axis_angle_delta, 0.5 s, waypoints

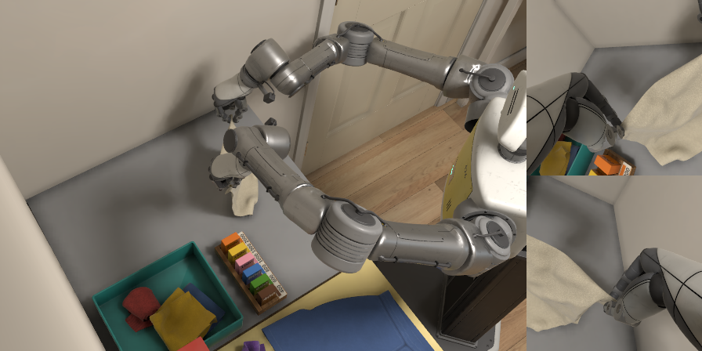R 720 -38 171, -12 -4 -99, 94 31 -13, 0, tips 18 44 133, 17 60 134, 7 48 68, -11 47 60. L 666 156 170, -12 -2 -99, -97 -19 12, 0, tips 18 -44 133, 18 -58 134, 7 -48 68, -11 -46 60. Base. Camera 452 919 1504, 9 -52 -85, -96 -26 6

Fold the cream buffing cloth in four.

right position: 3.6 1.0 -3.4; rotation: 0.36 -0.93 -0.03 3.0; thumb: 0.2 1.7 -0.7; index: 0.3 -1.6 -0.7; middle: 0.0 0.0 0.0; ring: 0.0 -0.1 0.0
left position: 3.7 1.0 -3.4; rotation: 0.17 -0.99 0.03 2.7; thumb: 0.1 -1.5 -0.6; index: 0.2 1.6 -0.7; middle: 0.0 0.0 0.0; ring: 0.0 0.1 0.0
base: 0.0 0.0 0.0
